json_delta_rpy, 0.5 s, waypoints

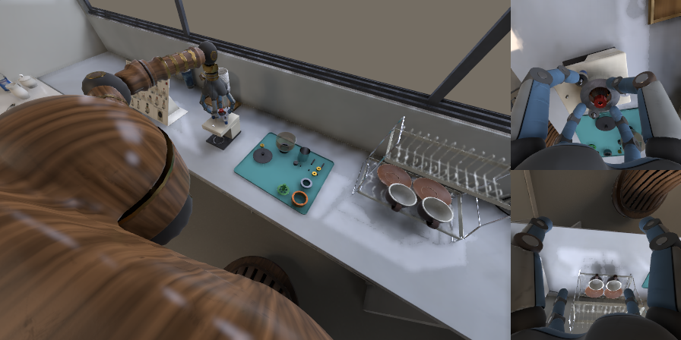R 365 -468 1303, 0 0 -100, 61 79 0, 195, tips 0 -110 179, 109 0 179, 0 109 179, -109 0 179. L 643 676 1067, 0 0 -100, 83 55 0, 62, tips 0 39 178, 55 1 178, 0 -42 178, -55 1 178. Base. Camera 93 42 1656, 47 33 -82, 57 -82 0

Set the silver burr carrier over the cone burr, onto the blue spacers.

{"right": {"position": {"x": 0.2, "y": 0.0, "z": -0.1}, "middle": {"middle_x": 0.0, "middle_y": -0.1, "middle_z": 0.0}, "ring": {"ring_x": 0.1, "ring_y": 0.0, "ring_z": 0.0}}, "left": {"position": {"x": 0.3, "y": 0.0, "z": -0.1}, "rotation": {"roll": 0.0, "pitch": 0.0, "yaw": -0.1}, "grip": 0.50, "thumb": {"thumb_x": 0.0, "thumb_y": 19.2, "thumb_z": 1.7}, "index": {"index_x": 4.2, "index_y": -0.6, "index_z": 1.1}, "middle": {"middle_x": 0.1, "middle_y": -16.0, "middle_z": 1.0}, "ring": {"ring_x": -5.0, "ring_y": -1.2, "ring_z": 1.0}}}
